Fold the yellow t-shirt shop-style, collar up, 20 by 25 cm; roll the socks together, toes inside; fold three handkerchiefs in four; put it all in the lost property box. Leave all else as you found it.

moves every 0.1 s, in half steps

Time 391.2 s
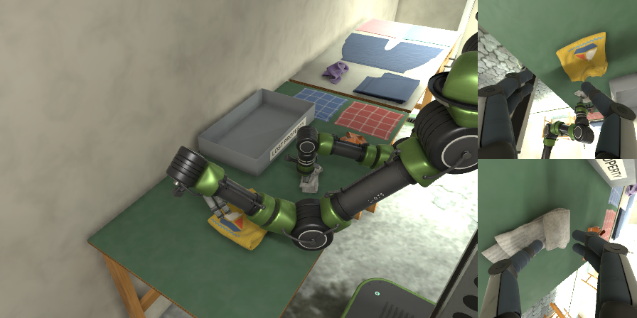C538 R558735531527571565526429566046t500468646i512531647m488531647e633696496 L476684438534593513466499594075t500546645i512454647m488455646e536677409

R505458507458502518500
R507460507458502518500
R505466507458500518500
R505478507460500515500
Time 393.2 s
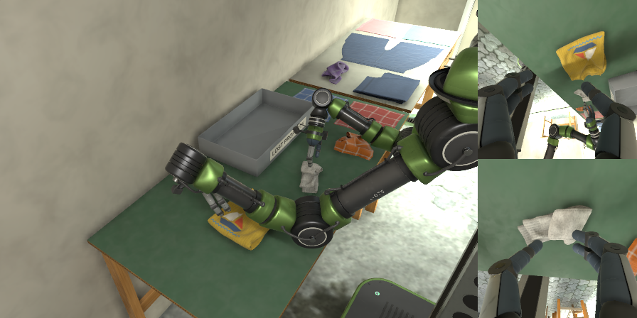C538 R560725536500600500539500592046t500468646i512531647m488531647e638695509 L475681439534593513466499594075t500546645i512454647m488455646e536675409

R502436500e494442503 L504434499e496440501
R502434500e494442503 L504434499e496440501
R502438500e494442503 L504438499e496442501
R502446500e496444502 L504446499e500444502
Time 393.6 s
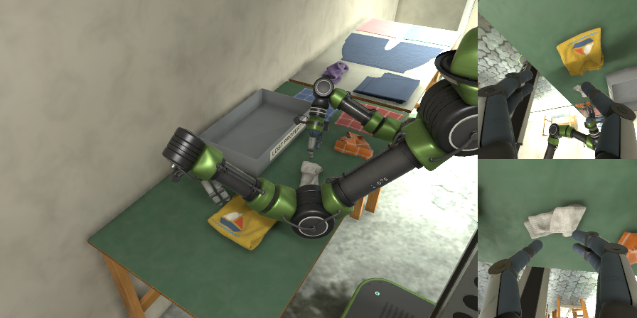C538 R560715536500600500539500592046t500468646i512531647m488531647e637685509 L476670438534593513466499594075t500546645i512454647m488455646e535666409

R502460500e500446500 L504460499e504450501
hold
hold
L502496502
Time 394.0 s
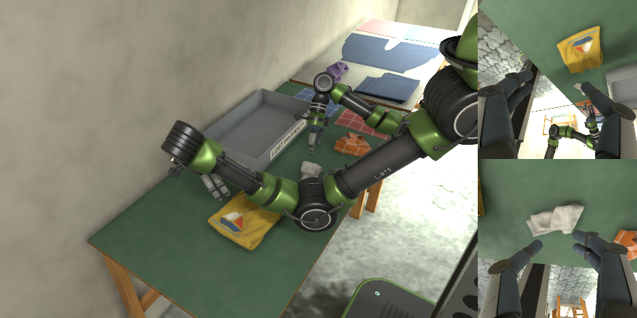C538 R560711535500600500539500592046t500468646i512531647m488531647e638679509 L476667438534593513466499594075t500546645i512454647m488455646e536660408

hold
hold
hold
R504498503502498500500 L533510524504498501500t500497500i500502500m500503500
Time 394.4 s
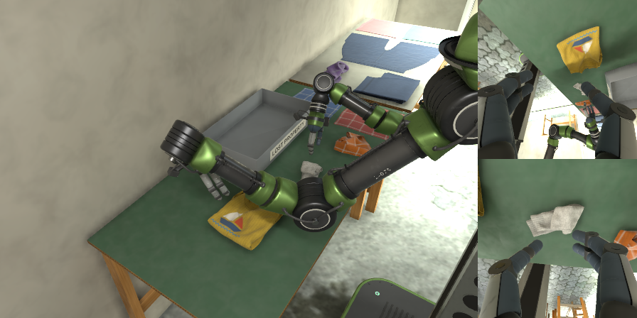C538 R559711536500600500539500592046t500468646i512531647m488531647e638679509 L476667439534593513466499594075t500546645i512454647m488455646e536660409

R503498508506496497500 L561526549508494501500t500495500i500505500m500505500
R503500510508496497500 L586540572510492501500t500495500m500505500
R504500512510496497500 L591542579512492500500t500495500i500505500m500505500
R504502512510496499500 L589544579512490502500t500495500i500505500m500505500
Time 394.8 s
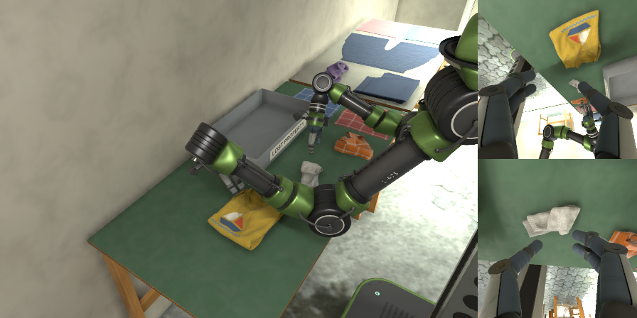C538 R560711537502600504536496593046t500468646i512531647m488531647e637679509 L488673449533592519463494593064t500541645i512459647m488460646e546667411

R501502510510496499500 L586544575514490502500t500495500i500505500m500505500
R501504508510496497500 L582546574514490500500t500495500i500505500m500505500
R501506508508496497500 L580546572514492500500t500495500i500505500m500505500
R501506508508496497500 L578548573512492500500t500495500i500505500m500505500
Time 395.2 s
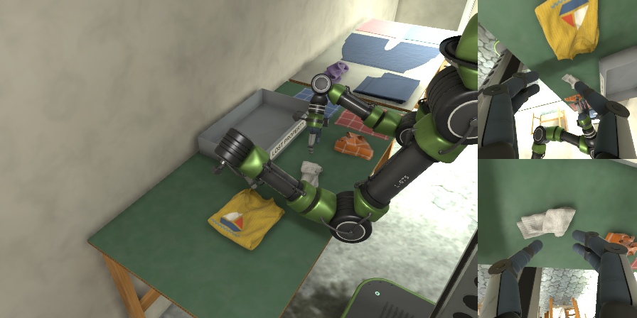C538 R560712539503600509534490593046t500468646i512531647m488531647e637678509 L501680462531591528458487590053t500535645i512465647m488466647e561676412

R501508508508496499500 L576548571512492502500t500495500i500505500m500505500
R501508508510496499500 L574548571512490502500t500495500i500505500m500505500
R503510506510496497500 L571548567514490500500t500495500i500505500m500505500
R503510506510496497500 L567550568514490500500t500495500i500506500m500505500
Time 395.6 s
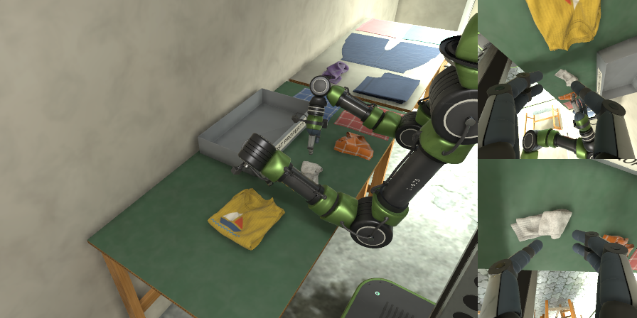C538 R560714540504599514532485594046t500468646i512531647m488531647e636678508 L512688473529589535453481586042t500529645i512470647m488471647e575681412

R503510506510496497500 L565550566514490500500t500495500i500506500m500505500
R501512506510496499500 L563552564512490502500t500495500i500506500m500505500
R501512506508496499500 L563552564512490502500t500495500i500506500m500505500
R502514504508496497500 L561552563514492502500t500495500i500506500m500505500
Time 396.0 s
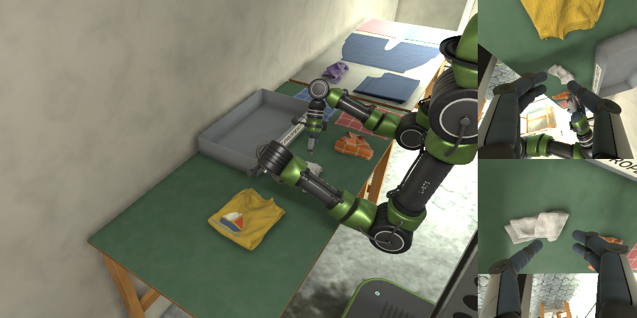C538 R560716541505598519530481593046t500468646i512531647m488531647e636679508 L521696483526587542449475583031t500524645i512476647m488476647e588684409

R502514504508496497500 L558552561514492502500t500495500i500506500m500505500
R502514502510496497500 L554554560514492502500t500495500i500506500m500505500
R500516502510496499500 L554554558512490502500t500495500i500506500m500505500
R500516502510496499500 L552556558512490500500t500495500i500506500m500505500
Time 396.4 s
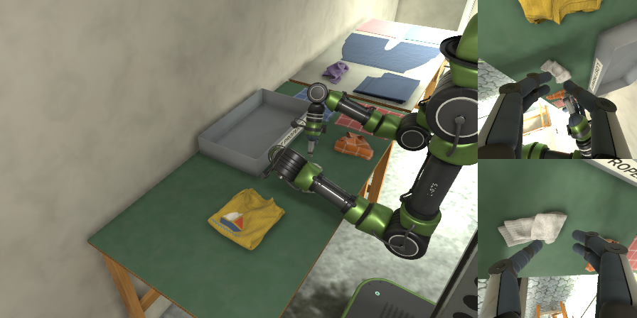C538 R560719542507597524527475593046t500468646i512531647m488531647e636679507 L531706494523583550446468578017t500517645i512484647m488482647e597685406

R502518504510496497500 L552554556514490500500t500495500i500506500m500505500
R502518502510496497500 L548554556514490502500t500495500i500506500m500505500
R502518502510496497500 L547556554514490502500t500495500i500506500m500505500
R502518500508496499500 L545556555512490502500t500495500i500506500m500505500
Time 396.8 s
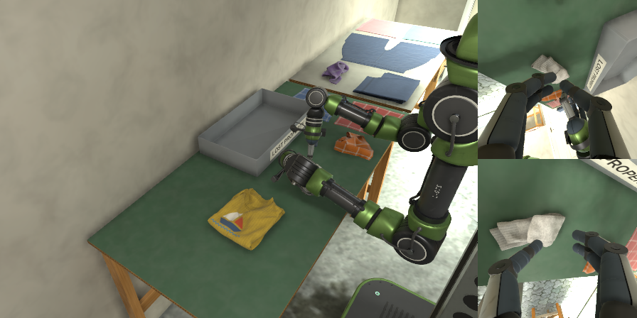C538 R560722543508595530525469592046t500468646i512531647m488531647e636679506 L539715504520579558442462572006t500512645i512491647m488488647e602685402

R502518500508496499500 L545556551512492502500t500495500i500506500m500505500
R502520500508496497500 L541556551514492502500t500495500m500505500
R502520500510496497500 L541556549512492500500t500496500m500505500
R500524498 L539560551510492501500t500499500i500502499m500501500
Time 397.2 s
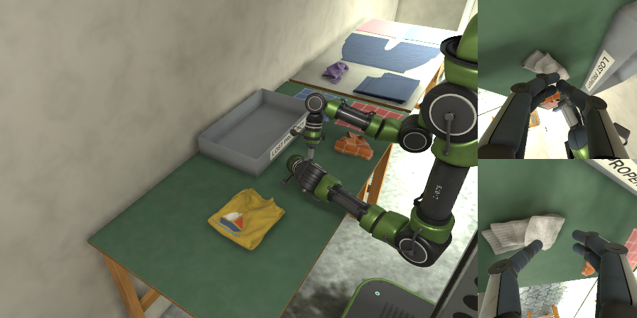C538 R560725543508594534522465591046t500468646i512531647m488531647e637679505 L545724512516575564439457566000t500507646i512495647m488493647e603684400

R500528498 L535562554t500496498i500504498m500503498
R502536498 L532566556t500491496i500508496m500506497
R502540500 L527566555t500487494i500510495m500509496
R502542500 L522560548t500491496i500507497m500506498
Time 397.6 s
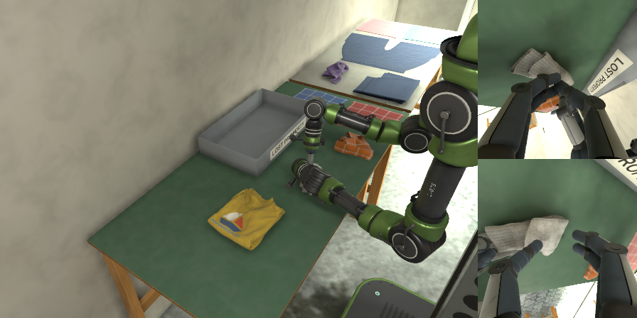C538 R560730543509593535521464591046t500468646i512531647m488531647e638679505 L550734520515574565438456565000t500503644i512497646m488496645e601685402

R502542500 L517552534t500499499i500502499m500501500
R502538500 L509540521t500501500m500500501
R502534498 L505530509t500499500
R502530498 L502518502t500499500
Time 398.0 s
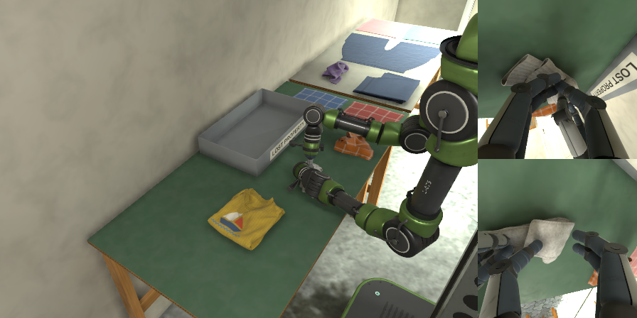C538 R560737543509593535522464591046t500468646i512531647m488531647e638680504 L552741525515574565438456565000t500505645i512497646m488495646e598685406

R502528498 L502512500m500501499
Li500503499
R502510500 Lt500494497i500507498m500504498
Lt500490495i500510496m500507497
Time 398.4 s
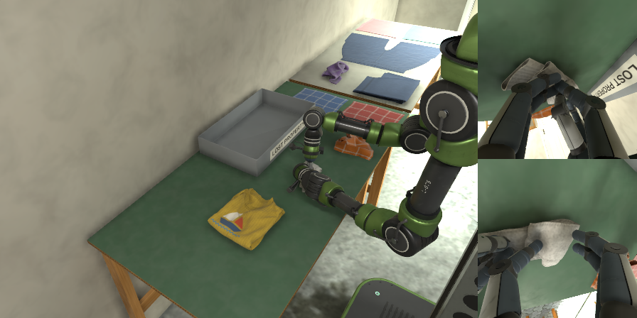C538 R560740543509593535522464591046t500468646i512531647m488531647e638680504 L552743525515574565438456565000t500505645i512497646m488495646e598685407

Lt500489494i500511495m500508496
Lm500507497
hold
hold
Li500509496
R500498498 L500500498
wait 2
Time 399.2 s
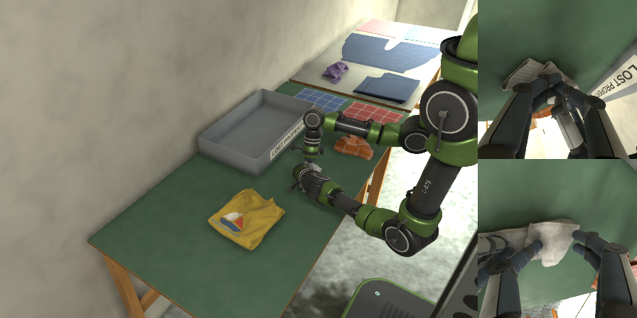C538 R560741543508593535522464591046t500468646i512531647m488531647e638680504 L551743525515574565438456565000t500503644i512498646m488497645e598685407

R500498498t500499500
hold
Rt500499499
hold
R502500500 L502500498
R502502500 L502502498
R502504504t500500501 L502504498
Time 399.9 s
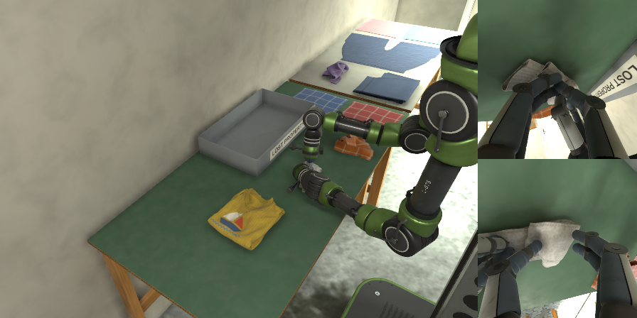C538 R559741543508593535522464591047t500468645i512531647m488531647e638680504 L551743525515574565438456565000t500503644i512498646m488497645e598685407

R503502510
R504500516
R507498519
R507498521t500501500
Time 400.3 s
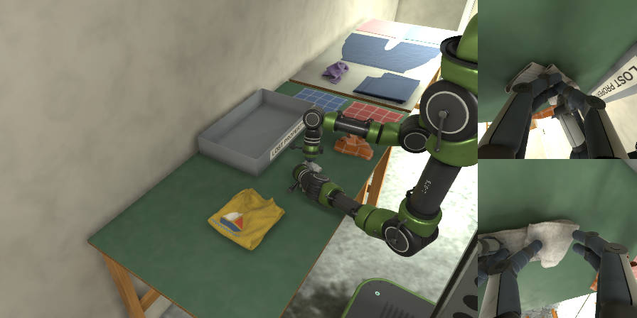C538 R560741545508593535522464591047t500467646i512531647m488531647e638679505 L551744525515574565438456565000t500503644i512498646m488497645e598684407

R507500523
R507500523
R507500521
R507498521
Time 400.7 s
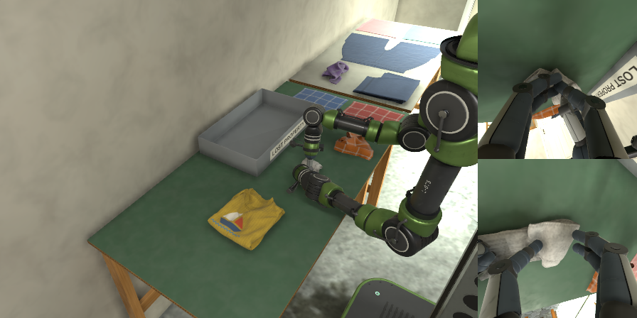C538 R561741548508593535522464591046t500468646i512531647m488531647e637679506 L551744525515574565438456565000t500503644i512498646m488497645e598684407

R507498521
R507498521
R507500521
R506500517
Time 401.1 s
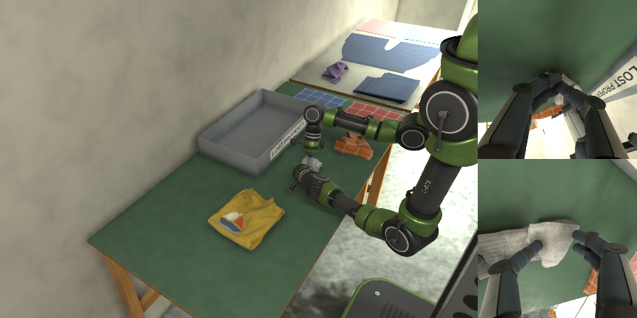C538 R562741552508593535522464591046t500468646i512531647m488531647e637679508 L551744525515574565438456565000t500503644i512498646m488497645e598684407

hold
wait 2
Lt500496498i500503498m500502499
Lt500500501i500500499m500499500
L502498502t500501500
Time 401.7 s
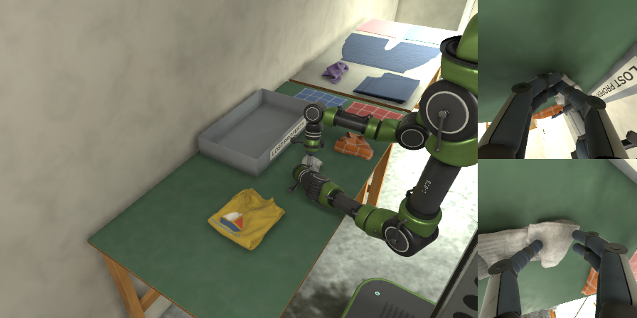C538 R562741553508593535522464591046t500468646i512531647m488531647e637679508 L551744525515574565438456565000t500504645i512497646m488496646e598684407

Rt500499500 L504492512i500502499
L507486523t500495498i500507498m500504499
L508484531t500490495i500510496m500507497
L509486537t500489495i500510496m500508497
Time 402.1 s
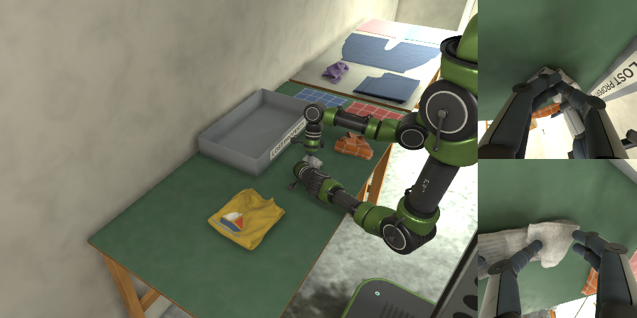C538 R562741553508593535522464591046t500468646i512531647m488531647e637679508 L552742528515574565438456565000t500503644i512498646m488497645e597684408

L509492541m500507497
L511496541t500493497i500506497m500504498
L511500539t500501500i500500499m500499500
L510504531i500499499m500498500
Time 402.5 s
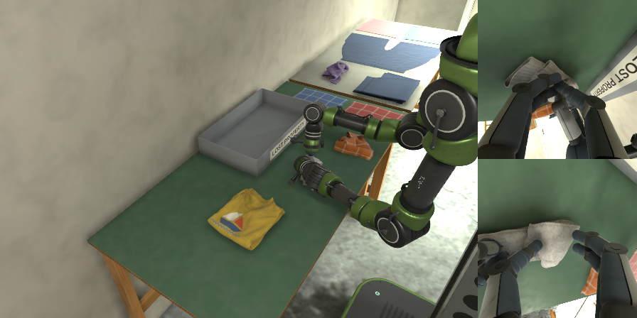C538 R562741553508593535522464591046t500468646i512531647m488531647e637679508 L554742535515574565438456565000t500504644i512497646m488496646e595684413

L507508519m500499500
L503512510
L502514502i500503500
Rt500500499 L500516500t500495498i500506498m500503499
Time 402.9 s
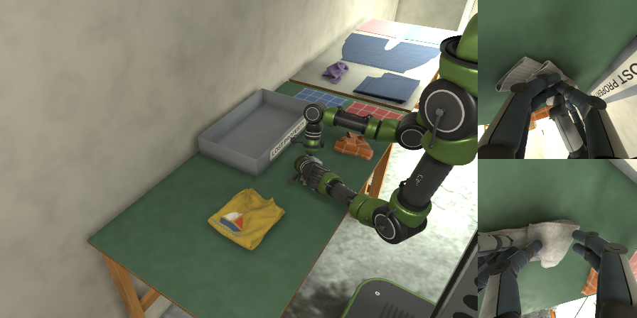C538 R562741553508593535522464591046t500468646i512531647m488531647e637679508 L554744537515574565438456565000t500504644i512497646m488495645e594684415

L500512500t500491495i500510496m500507497
Lt500490495i500510496m500508497
L502504498
hold
Rt500500501
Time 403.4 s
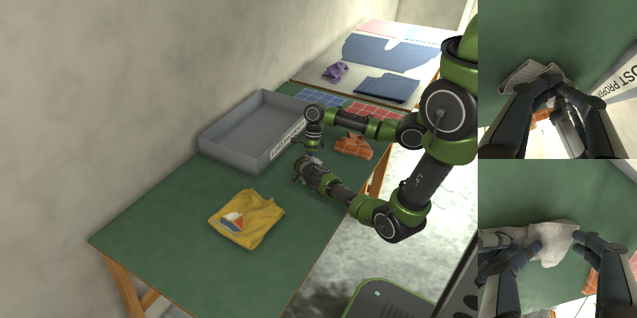C538 R562741553508593535522464591046t500468645i512531647m488531647e637679508 L554745537515574565438456565000t500503643i512500645m488497645e594683416

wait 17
R503500508
R504502514
R505502520
R505502520
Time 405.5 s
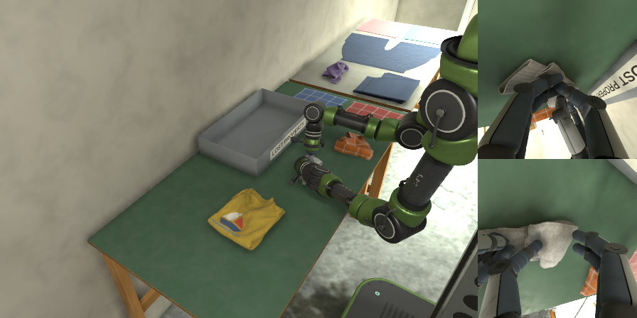C538 R563741555508593535522464591046t500468646i512531647m488531647e637678509 L554745537515574565438456564000t500503643i512500645m488497645e594684416

R505500522
R507500521
R507498521
R507500521
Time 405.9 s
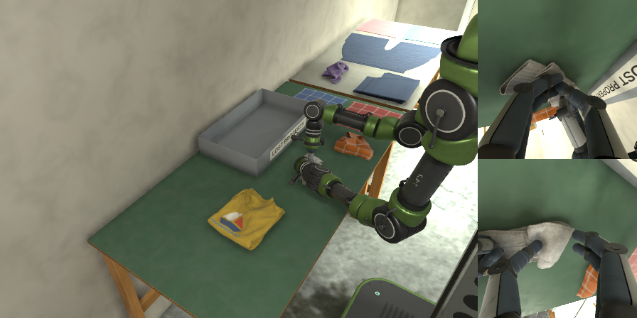C538 R563741559508593535522464591046t500468646i512531647m488531647e636678510 L554745537515574565438456564000t500503643i512500645m488497645e594684416

R505500522
R505500522t500501500
R505500522
R507500521
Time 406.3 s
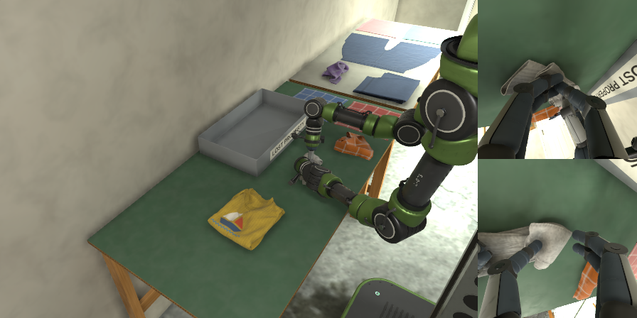C538 R564741562508593535522464591047t500467646i512531647m488531647e635677512 L554745537515574565438456564000t500503643i512500645m488497645e594684416

R507500521
R507500519
R504500516
hold
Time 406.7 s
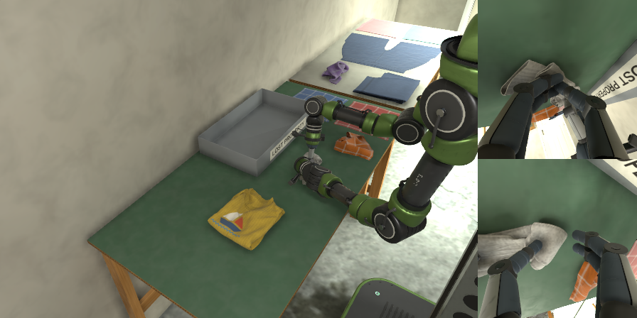C538 R565741565508593535522464591046t500468646i512531647m488531647e635677513 L554745537515574565438456564000t500503643i512500645m488497645e594684416

hold
Rt500501500
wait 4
R502496500t500505500i500494500m500495500 L498482484t500493497i500504498m500503498
R502490500 L494462471t500505500i500492500m500493500
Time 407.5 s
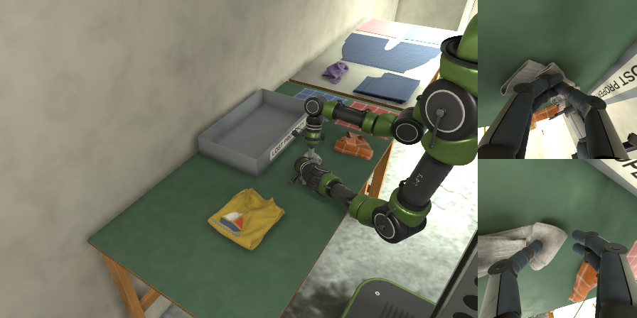C538 R565741566508593535522464591045t500469646i512530647m488531647e635677513 L554745537515574565438456565000t500503643i512500646m488497645e594684416

R502484498t500505500i500494500m500495500 L488444457t500518502i500484501m500482502
R502478498t500505500i500494500m500495500 L486438451498502500500t500522502i500478501m500479502
R499470494496500501500t500505500m500495500 L481438448493504505500t500519502i500480501
R499464492492500503500t500502500i500498500m500499500 L479440446487508510500
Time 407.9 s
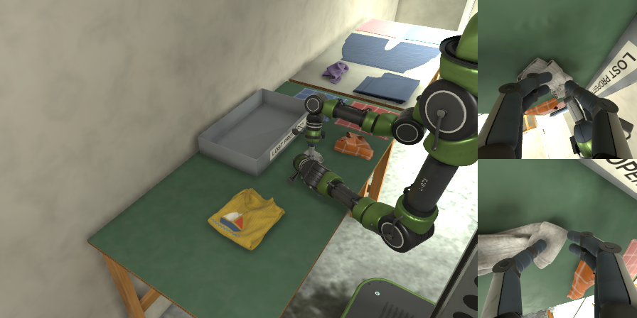C538 R565738566508593534521464591031t500475646i512523647m488524647e635677513 L552736530515575564439456566026t500523645i512481647m488479647e597684409

R496456486490500503500t500505499i500496499m500496499 L474442443482512514500
R498454482488500504500t500502499i500498499m500498499 L472442439480514517500
R495458476488498502500t500506499i500495499m500495499 L469442435478514517500
R494464472488500502500t500501500i500499500m500499500 L467442432478514517500
